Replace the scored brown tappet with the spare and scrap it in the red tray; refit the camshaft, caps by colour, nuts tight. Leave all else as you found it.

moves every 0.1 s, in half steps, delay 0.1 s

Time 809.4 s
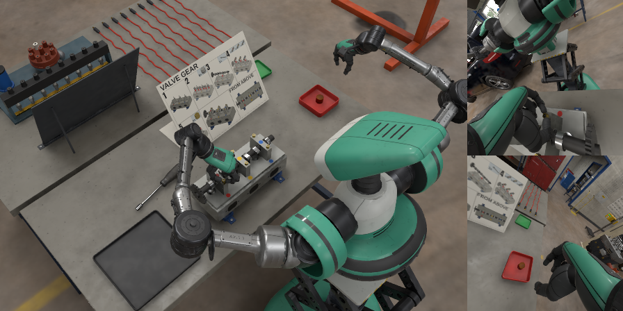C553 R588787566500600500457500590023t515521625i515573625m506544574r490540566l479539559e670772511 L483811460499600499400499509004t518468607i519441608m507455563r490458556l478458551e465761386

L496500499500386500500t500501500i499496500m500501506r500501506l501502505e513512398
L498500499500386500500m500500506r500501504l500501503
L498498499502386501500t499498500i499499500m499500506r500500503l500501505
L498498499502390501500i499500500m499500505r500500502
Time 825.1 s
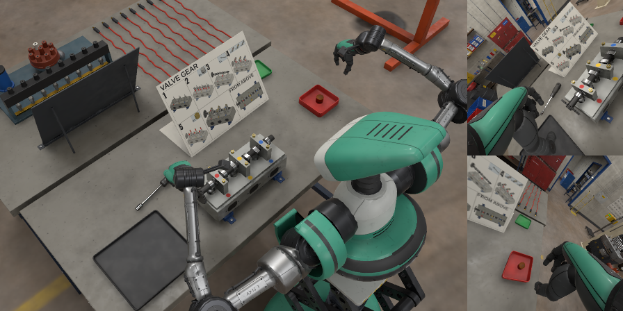C553 R588786565500600500457500590023t515521625i515573625m506544574r490540566l479539559e670772511 L458784437500600500540500408039t515490615i515416617m507456574r490460566l479461560e478775340

L500500500
hold
hold
hold
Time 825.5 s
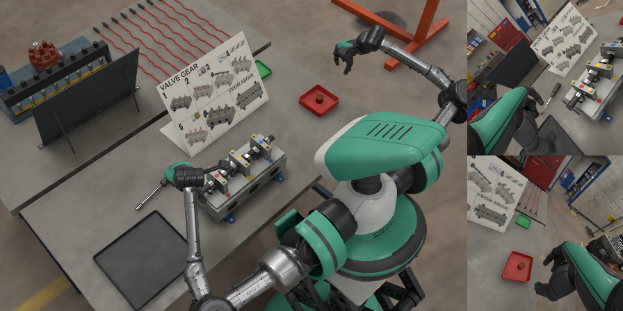C553 R588786565500600500457500590023t515521625i515573625m506544574r490540566l479539559e670772511 L458784437500600500540500408039t515490615i515416617m507456574r490460566l479461560e478775340

done
